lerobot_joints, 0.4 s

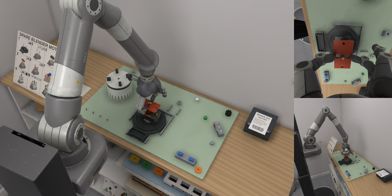R joints -10 34 -23 121 18 32 -35, 512 -81 139, 3 -1 -100, 99 -11 3, 45, tips 0 -35 158, 30 95 176, 0 33 160, -30 95 176. Torso joints 935. Base. Camera -338 -505 1197, 61 31 -73, 43 -90 -2
{"j1.pos": -9.8, "j2.pos": 34.1, "j3.pos": -22.6, "j4.pos": 121.2, "j5.pos": 18.4, "j6.pos": 32.1, "j7.pos": -34.6, "grip.pos": 29, "thumb_x.pos": 0.0, "thumb_y.pos": -35.4, "thumb_z.pos": 157.9, "index_x.pos": 30.3, "index_y.pos": 95.0, "index_z.pos": 176.5, "middle_x.pos": 0.0, "middle_y.pos": 32.8, "middle_z.pos": 160.0, "ring_x.pos": -30.3, "ring_y.pos": 94.8, "ring_z.pos": 176.5, "t1.pos": 934.6, "forward.pos": 0.0, "left.pos": 0.0, "turn_left.pos": 0.0}

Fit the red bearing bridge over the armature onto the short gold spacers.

{"j1.pos": -9.3, "j2.pos": 35.2, "j3.pos": -21.9, "j4.pos": 121.2, "j5.pos": 20.0, "j6.pos": 30.8, "j7.pos": -35.2, "grip.pos": 20, "thumb_x.pos": 0.0, "thumb_y.pos": -30.7, "thumb_z.pos": 155.9, "index_x.pos": 30.3, "index_y.pos": 95.3, "index_z.pos": 176.3, "middle_x.pos": 0.0, "middle_y.pos": 26.1, "middle_z.pos": 157.4, "ring_x.pos": -30.3, "ring_y.pos": 95.4, "ring_z.pos": 176.2, "t1.pos": 934.4, "forward.pos": 0.0, "left.pos": 0.0, "turn_left.pos": 0.0}
